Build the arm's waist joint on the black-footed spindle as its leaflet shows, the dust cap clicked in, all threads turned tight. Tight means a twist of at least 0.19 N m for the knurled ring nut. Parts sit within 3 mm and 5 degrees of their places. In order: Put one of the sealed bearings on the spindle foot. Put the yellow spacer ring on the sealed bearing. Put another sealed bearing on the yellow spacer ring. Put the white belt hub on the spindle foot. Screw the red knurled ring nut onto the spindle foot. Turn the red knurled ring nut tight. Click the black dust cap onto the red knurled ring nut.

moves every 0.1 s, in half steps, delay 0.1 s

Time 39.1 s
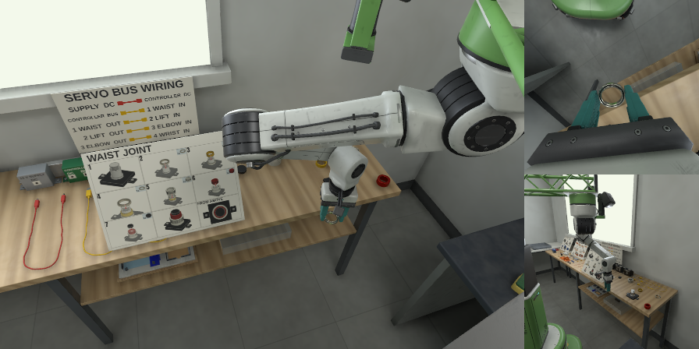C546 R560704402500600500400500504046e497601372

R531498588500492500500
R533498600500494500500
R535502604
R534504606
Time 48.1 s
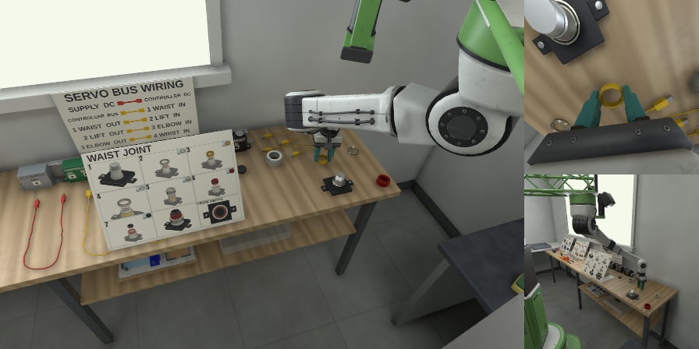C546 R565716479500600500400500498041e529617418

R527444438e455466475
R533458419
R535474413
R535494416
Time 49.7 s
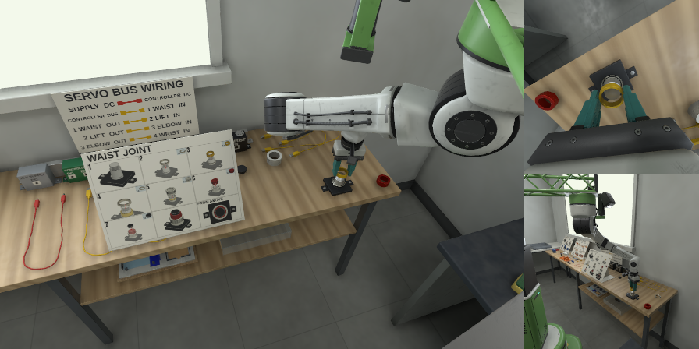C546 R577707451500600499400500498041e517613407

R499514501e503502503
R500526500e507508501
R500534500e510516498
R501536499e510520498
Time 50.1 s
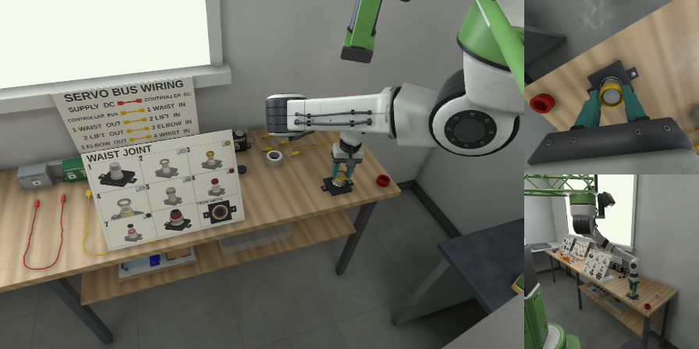C546 R577711451500600499400500498041e518614407

R499532499e508518497
R500524497e507512498
R500512497
hold
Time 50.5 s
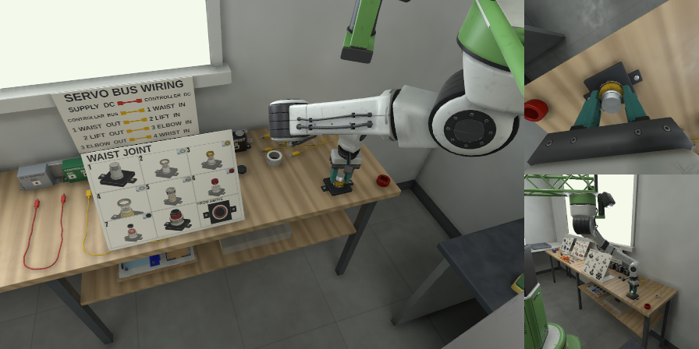C546 R577717452500600500400500498041e520617407

hold
R500502497500500500515
hold
hold
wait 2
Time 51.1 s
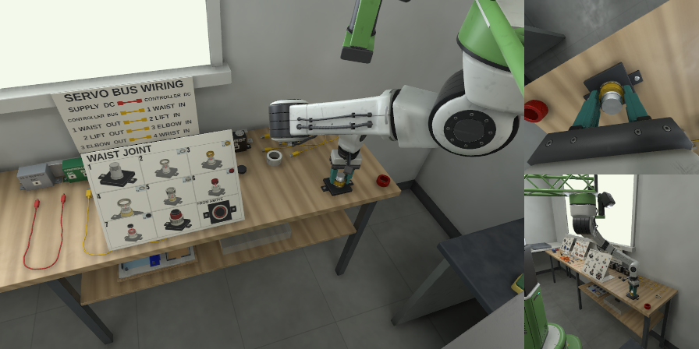C546 R577717451500600499400500498048e520618407

hold
hold
hold
R500480500
R500462503500500500507
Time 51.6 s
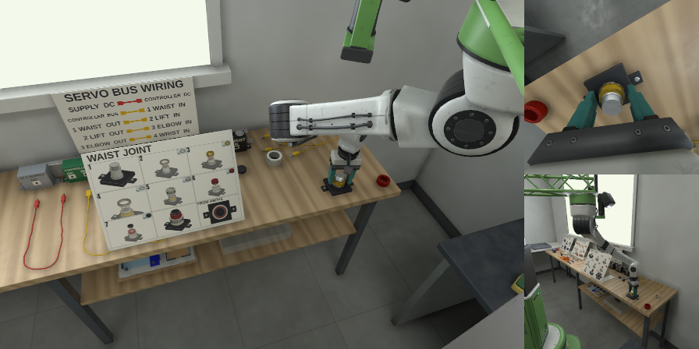C546 R577717451500600499400500498056e520618407

R502452507
R508454515
R519464539
R530478562e535492548
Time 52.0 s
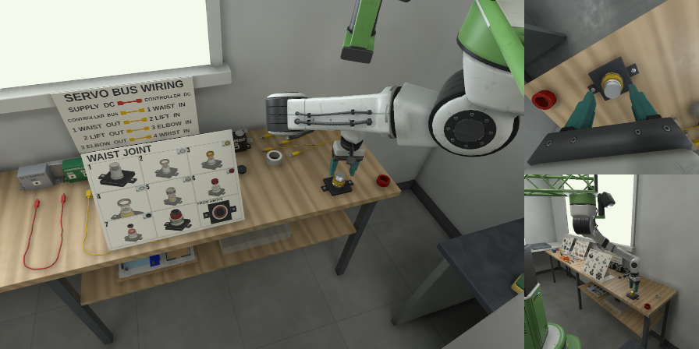C546 R578707454500600500400500498063e518613408

R539490579e551498557
R543494587e563500562
R546504590e571506559
R546514590e579510556
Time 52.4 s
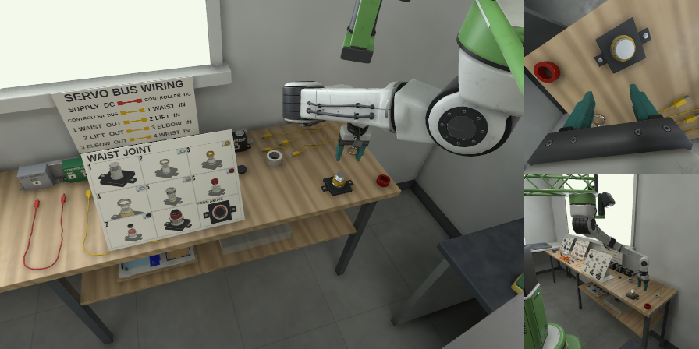C546 R586705471500600499400500498063e528613419

R547518588
R547518588
R541520580
R535520569
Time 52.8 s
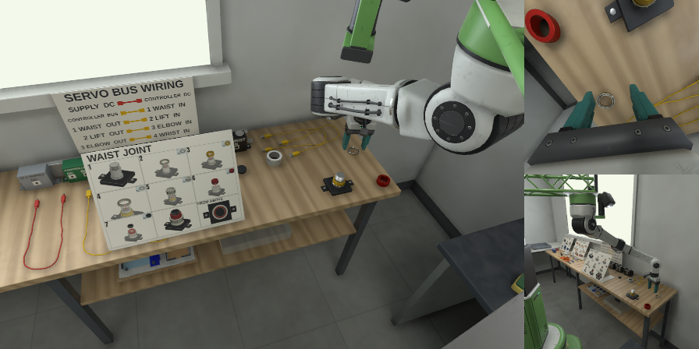C546 R596709490500600499400500498063e547615431

R525520547
R514516526
R503508511
hold
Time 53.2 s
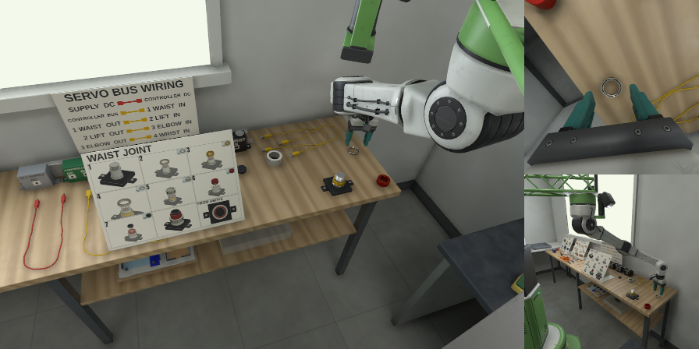C546 R601713499500600499400500498063e562617436

hold
hold
R499500501
hold
hold
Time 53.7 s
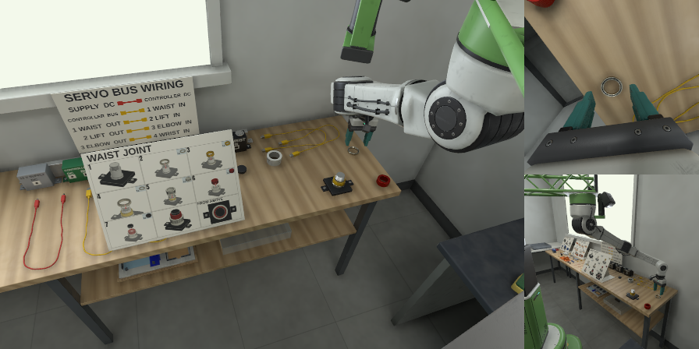C546 R601713499500600499400500498063e562617436

hold
R500514500
R500530503
R501540501
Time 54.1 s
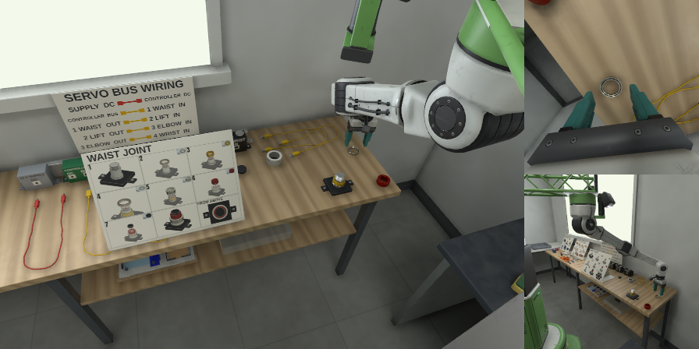C546 R601715499500600499400500498063e563618436

R502540504500498500475
R500532503
R500522500
R499510499
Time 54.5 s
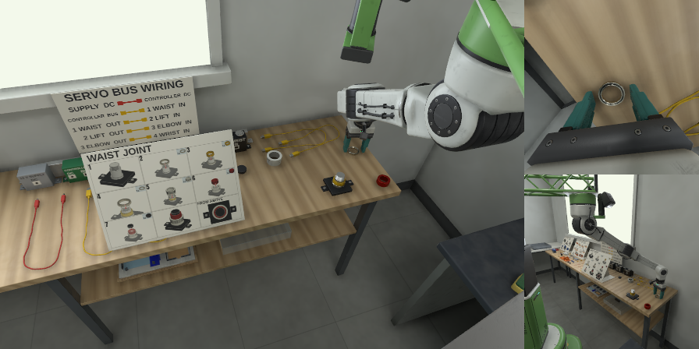C546 R601723500500600499400500497058e572622435

hold
hold
R500500500500500500490
R500500500500500500490
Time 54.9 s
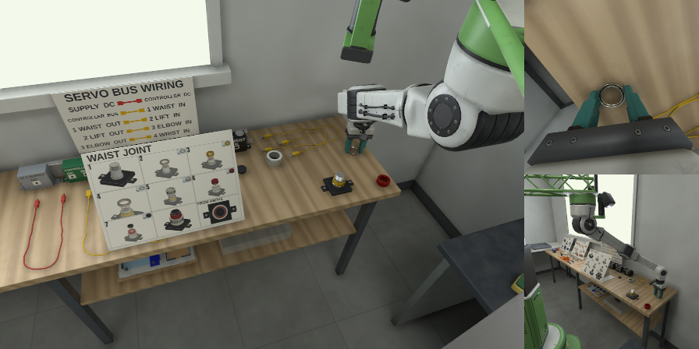C546 R601723500500600499400500497045e572622435

hold
hold
R500482500
R500464500
R497450494e446472506
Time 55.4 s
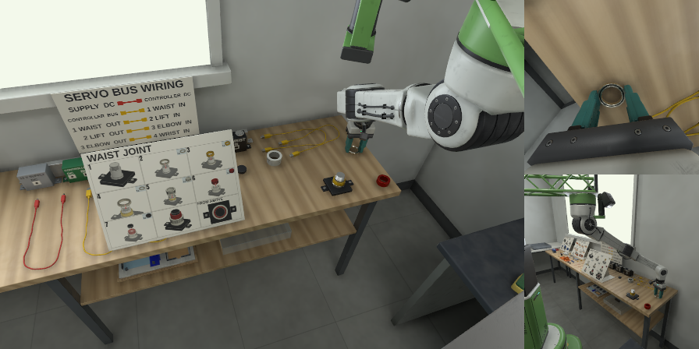C546 R601721500500600499400500497045e571622435

R494448483
R480456460
R470466435
R462472420e398486461
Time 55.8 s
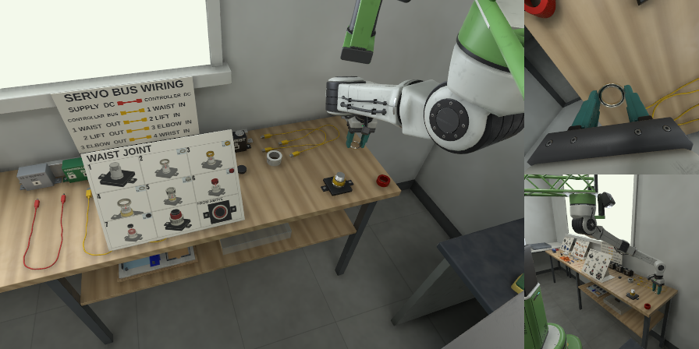C546 R598711494500600500400500497045e557617434

R460472413e403486455
R459474409e410486451
R457476407e415486448
R454486407e424488444
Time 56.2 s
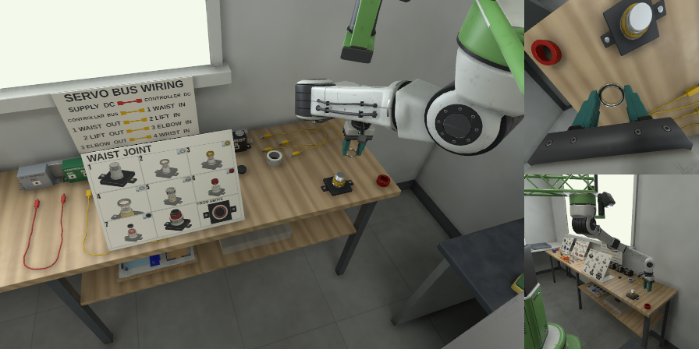C546 R589706475500600500400500497045e536614425

R453496409e432492441
R456504417e442496442
R464508430e454498450
R476510452
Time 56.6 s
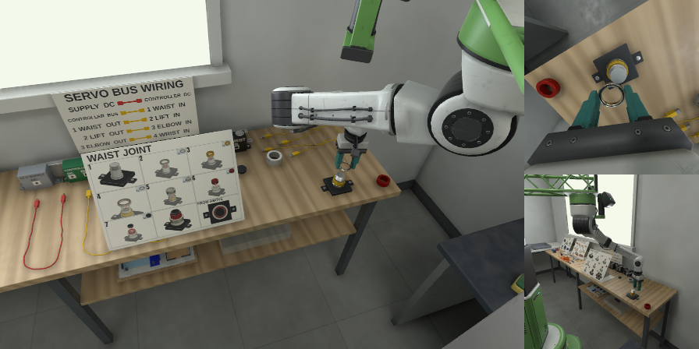C546 R580705457500600500400500497045e521612413

R486510471
R492508488
hold
hold
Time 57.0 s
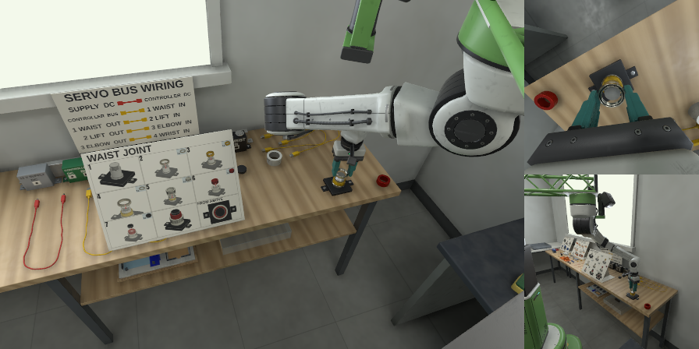C546 R577707451500600499400500497045e517613407

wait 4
R500502500
R499504501
R499510501
R499516501
